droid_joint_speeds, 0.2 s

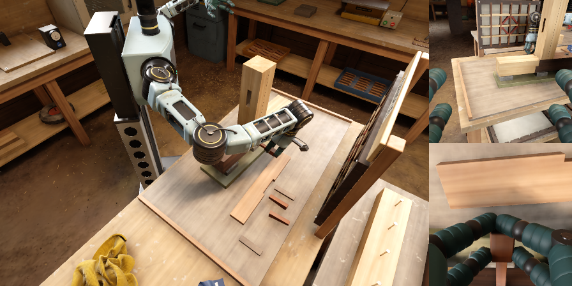R joints 71 64 -73 88 -87 92 -17, 475 -343 95, -12 16 -98, -76 -65 -2, 0, tips 19 -9 128, 19 3 125, -19 17 131, -19 -15 130. L joints 136 115 -115 101 -26 82 -156, 378 386 350, 40 -91 -13, -91 -41 3, 95, tips 19 56 131, 19 -55 131, -19 -55 131, -19 55 131. Torso joints 667. Base. Camera 170 -902 807, 8 66 -75, 99 -13 0

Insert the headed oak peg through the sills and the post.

[-0.01, 0.02, 0.00, 0.05, 0.00, -0.01, 0.03, 1.00, 0.000, 0.000, 0.000, 0.000, 0.000, 0.000, 0.000, 0.000, 0.000, 0.000, 0.000, 0.000, 0.00, 0.00, 0.00, 0.00, 0.00, 0.00, 0.00, 0.14, 0.000, 0.000, 0.000, 0.000, 0.000, 0.000, 0.000, 0.000, 0.000, 0.000, 0.000, 0.000, 0.000, 0.000, 0.000, 0.00]
